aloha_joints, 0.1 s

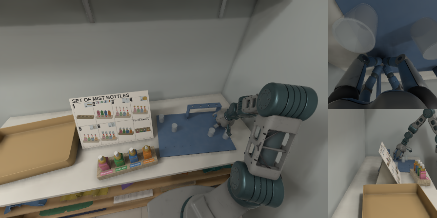R joints 73 -49 22 124 -6 7 -55, 523 -314 34, 46 -10 -88, 77 55 33, 11, tips 0 -15 157, 14 0 156, 0 15 156, -15 0 156. Torso joints 541. Base. Camera 21 148 717, 71 -13 -70, -18 -98 0
[1.281, -0.851, 0.391, 2.156, -0.097, 0.117, -0.954, 0.07, 0.000, -0.015, 0.157, 0.014, 0.000, 0.156, 0.000, 0.015, 0.156, -0.015, 0.000, 0.156, 0.541, 0.000, 0.000, 0.000]

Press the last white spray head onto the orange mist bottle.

[1.288, -0.848, 0.393, 2.157, -0.101, 0.117, -0.962, 0.08, 0.000, -0.015, 0.157, 0.015, 0.000, 0.156, 0.000, 0.015, 0.156, -0.015, 0.000, 0.157, 0.541, 0.000, 0.000, 0.000]
